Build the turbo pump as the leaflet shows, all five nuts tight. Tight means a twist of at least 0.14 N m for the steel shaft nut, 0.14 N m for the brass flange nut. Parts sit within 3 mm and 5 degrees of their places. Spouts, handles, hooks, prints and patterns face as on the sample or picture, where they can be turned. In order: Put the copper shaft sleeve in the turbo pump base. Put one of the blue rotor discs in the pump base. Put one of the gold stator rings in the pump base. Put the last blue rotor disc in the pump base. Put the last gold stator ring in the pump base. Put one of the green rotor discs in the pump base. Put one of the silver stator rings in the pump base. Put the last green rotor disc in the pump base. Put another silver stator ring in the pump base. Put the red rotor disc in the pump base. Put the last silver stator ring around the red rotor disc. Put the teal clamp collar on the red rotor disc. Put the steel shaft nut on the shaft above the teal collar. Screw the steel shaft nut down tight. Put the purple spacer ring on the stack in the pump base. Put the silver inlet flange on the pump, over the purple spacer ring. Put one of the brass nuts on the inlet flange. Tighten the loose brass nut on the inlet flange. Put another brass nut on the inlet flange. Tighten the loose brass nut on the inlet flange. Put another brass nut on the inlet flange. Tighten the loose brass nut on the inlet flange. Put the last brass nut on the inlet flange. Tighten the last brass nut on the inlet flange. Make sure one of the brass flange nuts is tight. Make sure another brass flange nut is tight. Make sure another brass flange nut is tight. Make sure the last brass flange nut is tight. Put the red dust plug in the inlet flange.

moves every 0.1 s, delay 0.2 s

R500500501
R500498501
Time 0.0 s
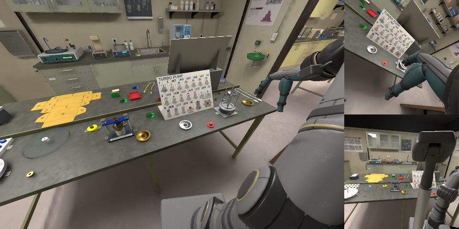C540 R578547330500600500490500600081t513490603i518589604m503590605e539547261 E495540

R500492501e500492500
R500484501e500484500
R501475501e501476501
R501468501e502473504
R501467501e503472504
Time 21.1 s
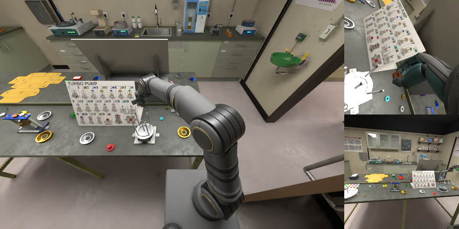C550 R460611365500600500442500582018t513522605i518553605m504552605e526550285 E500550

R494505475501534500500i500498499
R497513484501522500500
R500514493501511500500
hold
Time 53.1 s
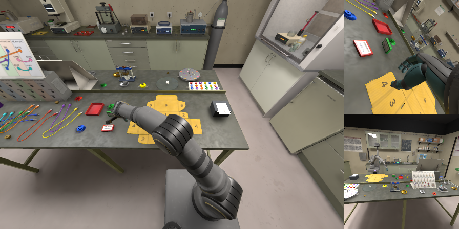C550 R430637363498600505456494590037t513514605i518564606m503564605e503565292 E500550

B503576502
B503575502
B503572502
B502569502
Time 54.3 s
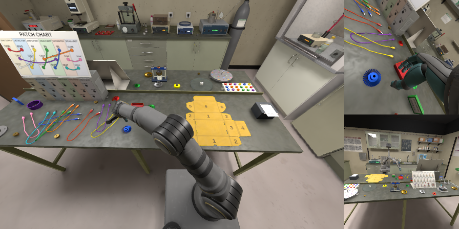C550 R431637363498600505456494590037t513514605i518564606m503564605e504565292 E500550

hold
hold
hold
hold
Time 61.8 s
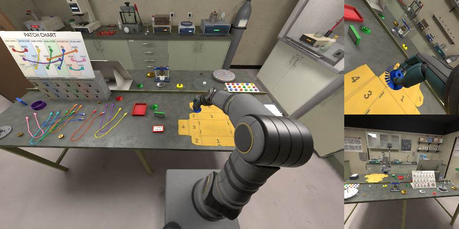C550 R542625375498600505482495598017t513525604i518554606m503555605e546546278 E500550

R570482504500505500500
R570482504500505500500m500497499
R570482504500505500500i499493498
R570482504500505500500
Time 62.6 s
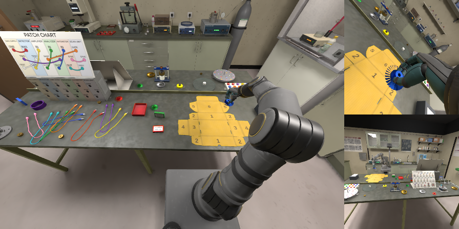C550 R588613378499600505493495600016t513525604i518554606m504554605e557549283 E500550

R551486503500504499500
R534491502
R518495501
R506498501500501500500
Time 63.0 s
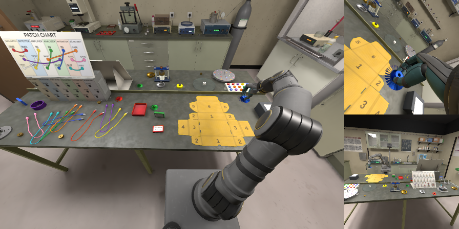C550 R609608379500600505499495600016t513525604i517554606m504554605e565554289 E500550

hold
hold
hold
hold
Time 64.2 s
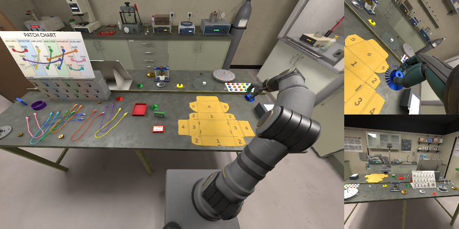C550 R613607379500600505500495600016t513525604i517554606m504554605e568555290 E500550

B500492500
Rt500509498i500494498 B500484500
B500476500
B500468499
B500460499
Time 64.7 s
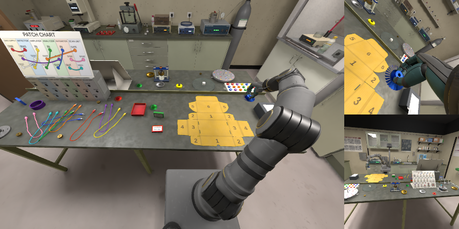C550 R613607379500600505500495600016t513525604i518554605m504554605e568555290 E500550

B500452499
Rt501508498i500495499 B500446500
B499441499
Rt501507498i499496499 B499436499
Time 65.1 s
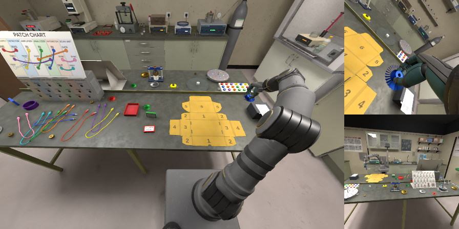C550 R613607379500600505500495600017t512525604i518554605m504554605e568555290 E500550

Ri499496499m500498499 B499431499
Rt501506498 B500427500
B500425499
Rt501508498i500495499 B500423499
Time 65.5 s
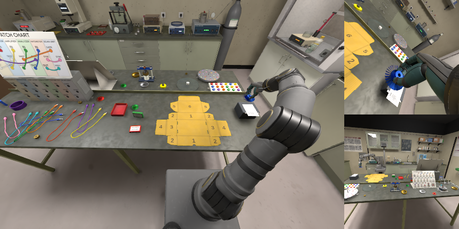C550 R613607379500600505500495600017t513525604i518554605m504554605e568555290 E500550

Rt502510497i500494498m500497498 B500423499
Rm500497499 B499423499
Rt501511497i499493498m500496499 B499424499
B499425499
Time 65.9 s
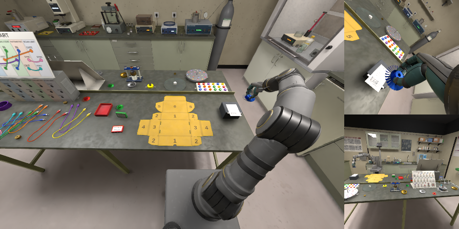C550 R613607379500600505500495600017t513525604i518554606m503554604e568555290 E500550

B500428499
B500432499
B500437499
B500443499
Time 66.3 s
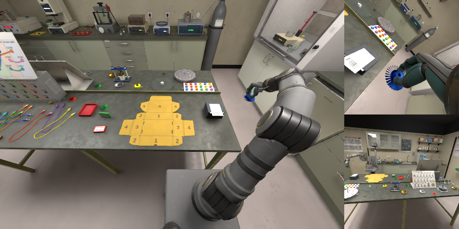C550 R613607379500600505500495600016t513525604i517554605m503554605e567555290 E500550

B500449499
B500455500
B500462500
B500470500
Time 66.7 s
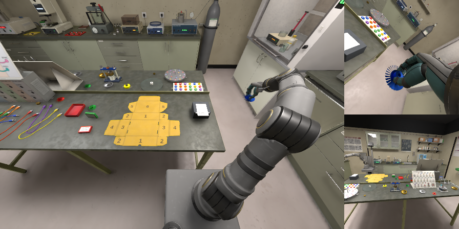C550 R613607379500600505500495600016t513525604i517554605m503554605e567555290 E500550

B500478500
B500487500
B500494500
B500496503
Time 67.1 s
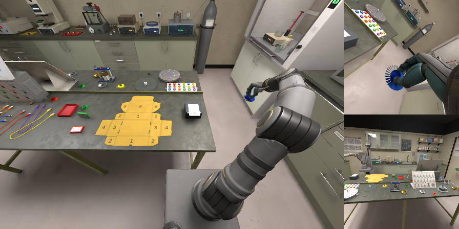C550 R613607379500600505500495600016t513525604i517554605m503554605e567555290 E500550

B500492510
B500486518
B500480525
B500474532
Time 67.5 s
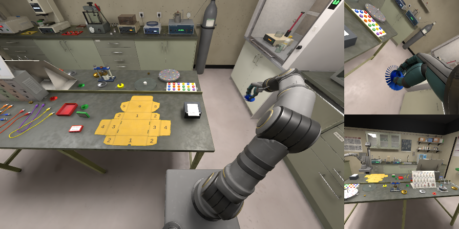C550 R613607379500600505500495600016t513525604i517554605m503554605e568555290 E500550

B501469539
B502463546
B502458552
B502453558
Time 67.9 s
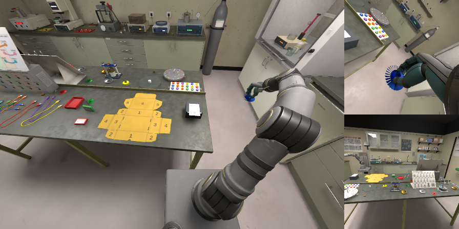C550 R613607379500600505500495600016t513525604i517554605m503554605e568555290 E500550

B503450564
B504446569
B504442574
B504438578
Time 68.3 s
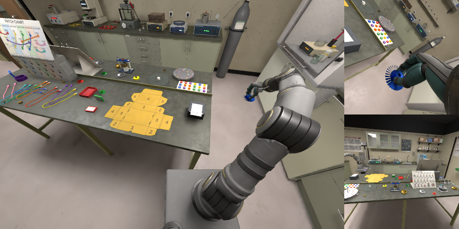C550 R613607379500600505500495600016t513525604i517554605m503554605e568555290 E500550

B505435581
B505432584
B505430587
B506429590
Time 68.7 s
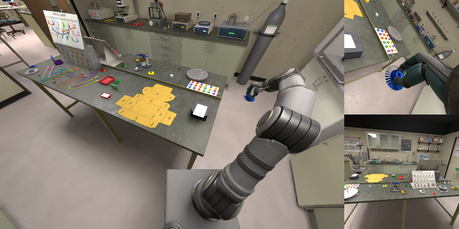C550 R613607379500600505500495600016t513525604i517554605m503554605e568555290 E500550

B506428591
B506428591
B506427591
B506428591
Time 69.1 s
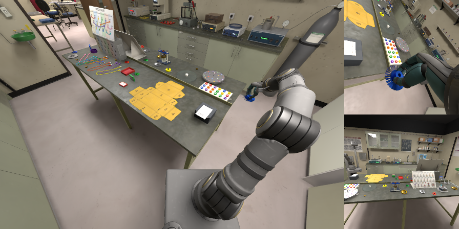C550 R613607379500600505500495600016t513525604i517554605m503554605e568555290 E500550

B506428590
B506430589
B506431587
B505434584
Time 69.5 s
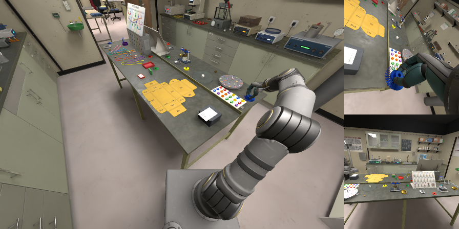C550 R613607379500600505500495600016t513525604i517554605m503554605e567555290 E500550

B504436580
B504439576
B504443571
B504447567
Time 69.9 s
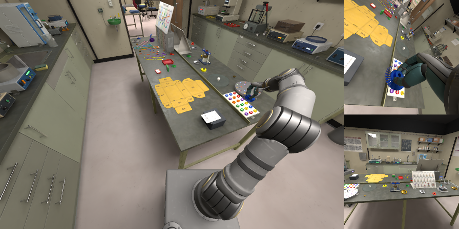C550 R613607379500600505500495600016t513525604i517554605m503554605e567555290 E500550

B503451562
B502456556
B501461549
B501466543
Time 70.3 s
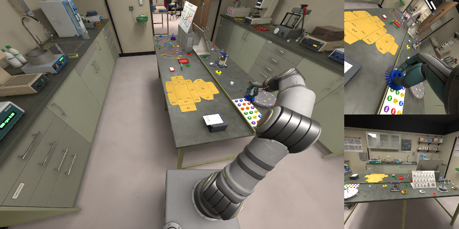C550 R613607379500600505500495600016t513525604i517554605m503554605e567555290 E500550

B501471537
B501476530
B501482522
B500488514
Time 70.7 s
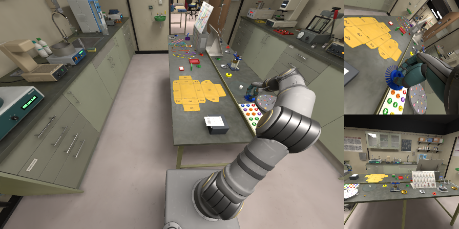C550 R613607379500600505500495600016t513525604i517554605m503554605e567555290 E500550

B500494507
B500496502
B500493500
B500487500
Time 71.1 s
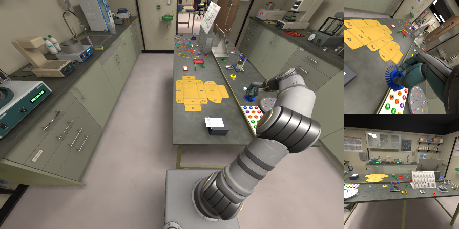C550 R613607379500600505500495600016t513525604i517554605m503554605e567555290 E500550

B500480500
B500473500
B500466500
B500460500
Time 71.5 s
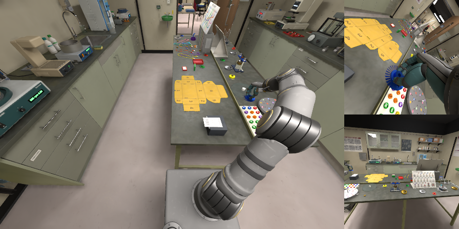C550 R613607379500600505500495600016t513525604i517554605m503554605e568555290 E500550

Rt500510498i500493498m501495498 B500454499
B500449499
B500444500
Rt501509498i500495499m500496499 B500439500
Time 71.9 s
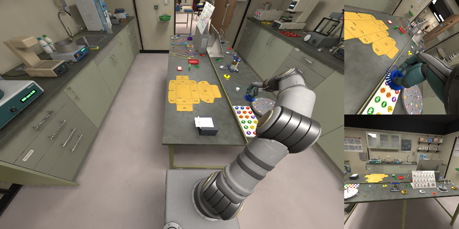C550 R613607379500600505500495600016t513525604i517554605m503554605e568555290 E500550

Rt501507498i500496499m500497499 B500434500
Rt501506498i500497499m500498499 B500431499
Rt501504499m500499500 B500428499
Ri500498499 B500425499
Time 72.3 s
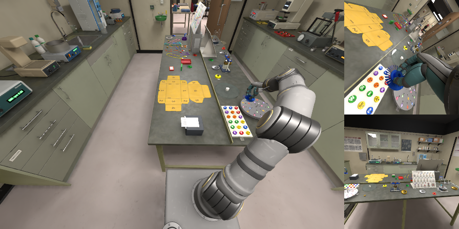C550 R613607379500600505500495600017t512525605i518554606m504554605e568555290 E500550

Rt501507498i500496499m500498499 B500423500
Rt501511497i499493498m500497498 B500422500
B500421500
B500420499
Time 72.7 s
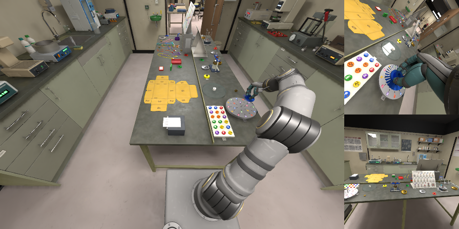C550 R613607379500600505500495600017t513524604i518554605m504555605e568555290 E500550

Rm500497499 B500421499
B500422499
B500423500
B500425500
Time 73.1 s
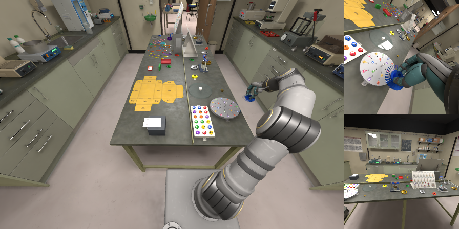C550 R613607379500600505500495600016t513525604i517553605m504554604e567555290 E500550

B500428500
B500431499
B500435499
B500439499
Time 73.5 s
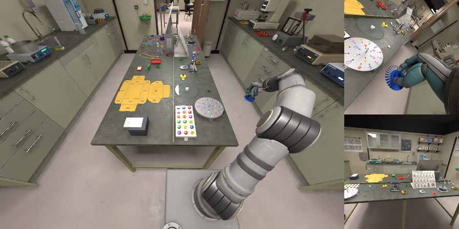C550 R613607379500600505500495600016t513525604i517553605m503554604e567555290 E500550

B500444500
B500449500
B500454500
B500460500
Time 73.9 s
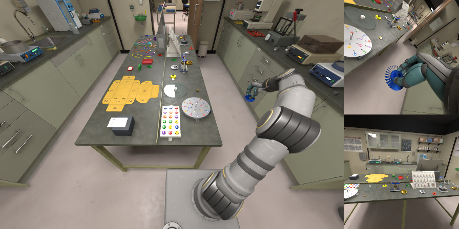C550 R613607379500600505500495600016t513525604i517553605m503554604e567555290 E500550

B500466500
B500473500
B500480499
B500487500
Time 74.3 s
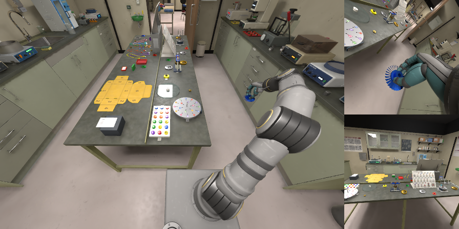C550 R613607379500600505500495600016t513525604i517553605m503554604e567555290 E500550

B500493500
B500496502
B500494507
Rt502511497 B500489515
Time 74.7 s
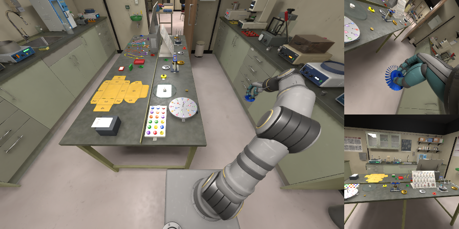C550 R613607379500600505500495600016t513525604i517553605m503554604e567555290 E500550

B500482522
B500476529
B501470537
B501465544
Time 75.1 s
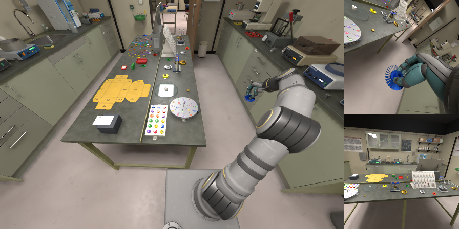C550 R613607379500600505500495600016t513525604i517553605m503554604e568555290 E500550

B502460550
B502455556
B503451562
B503447567
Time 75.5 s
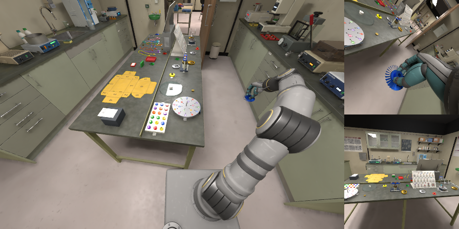C550 R613607379500600505500495600016t513525604i517553605m503554604e568555290 E500550

B504443572
B504439576
B505435580
B505433584
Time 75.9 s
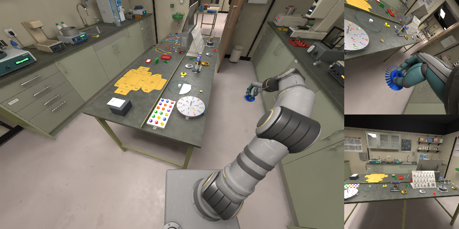C550 R613607379500600505500495600016t513525604i517553605m503554604e568555290 E500550

B505431587
B506430589
B506428590
B506427591
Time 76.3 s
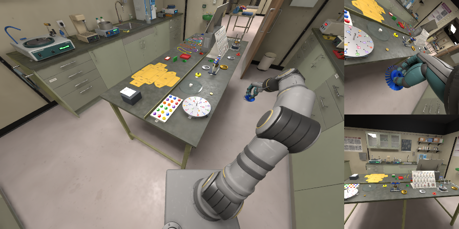C550 R613607379500600505500495600016t513525604i517553605m503554604e568555290 E500550

B506427591
B506427591
B506428591
B506429590
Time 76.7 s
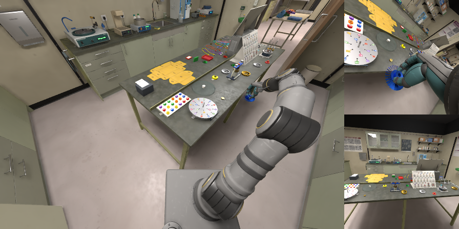C550 R613607379500600505500495600016t513525604i517553605m503554604e568555290 E500550

B506431587
B505433584
B505435581
B504438577
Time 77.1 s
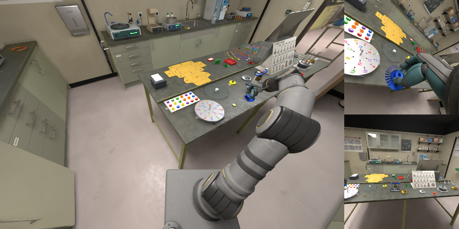C550 R613607379500600505500495600016t513525604i517553605m503554604e567555290 E500550

B504442573
B503446568
B503450563
B502454557
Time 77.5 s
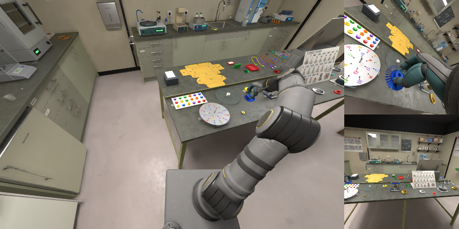C550 R613607379500600505500495600016t513525604i517553605m503554604e567555290 E500550

B502459551
B502464545
B502470538
B501476531
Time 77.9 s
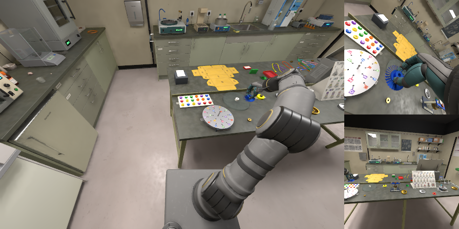C550 R613607379500600505500495600016t513525604i517553605m503554604e567555290 E500550

B500481524
B500487517
B500493509
hold
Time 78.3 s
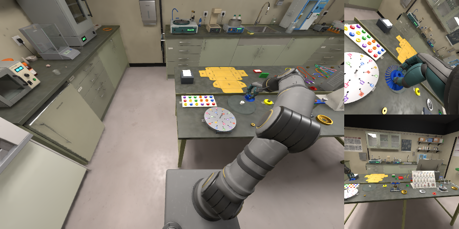C550 R613607379500600505500495600016t513525604i517553605m503554604e567555290 E500550

hold
hold
hold
hold
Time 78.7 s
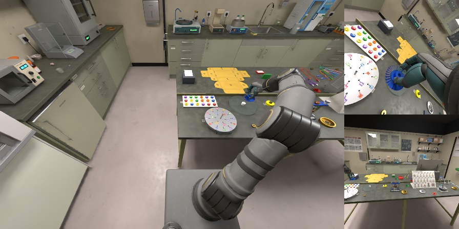C550 R613607379500600505500495600016t513525604i517553605m503554604e568555290 E500550

B500498500
B500495500
B500491500
B500487500
B500483500
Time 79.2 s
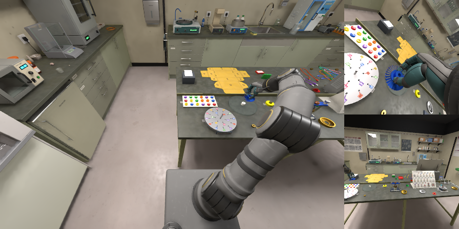C550 R613607379500600505500495600016t513525604i517553605m503554604e568555290 E500550

B500479500
B500475500
B500471500
B500467500
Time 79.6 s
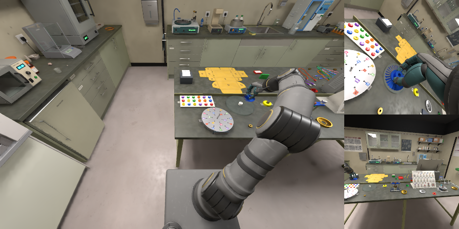C550 R613607379500600505500495600016t513525604i517553605m503554604e568555290 E500550

B500464500
B500460500
B500457500
B500453500
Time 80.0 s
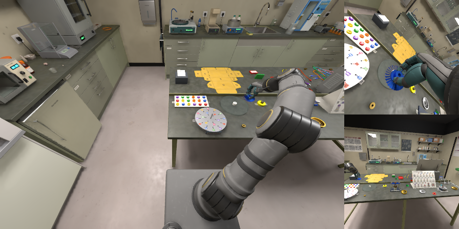C550 R613607379500600505500495600016t513525604i517553605m503554604e568555290 E500550

B500450500
B500447500
B500445499
B500442499
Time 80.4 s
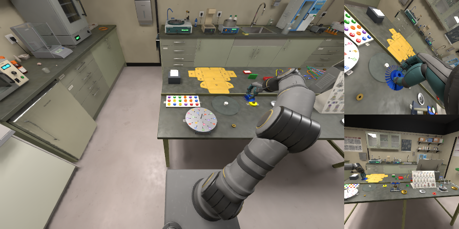C550 R613607379500600505500495600016t513525604i517553605m503554604e568555290 E500550

B500438500
B500435500
B500433500
B500432500
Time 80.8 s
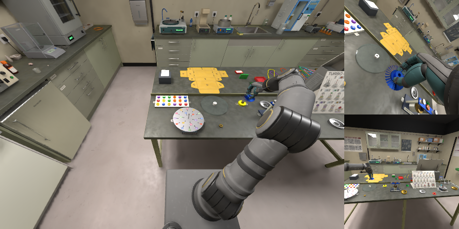C550 R613607379500600505500495600016t513525604i517553605m503554604e568555290 E500550

B500429500
B500427500
B500425500
B500424500
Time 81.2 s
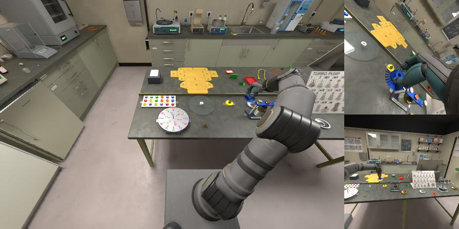C550 R613607379500600505500495600016t513525604i517553605m503554604e568555290 E500550

B500422499
B500421499
B500420500
B500419500
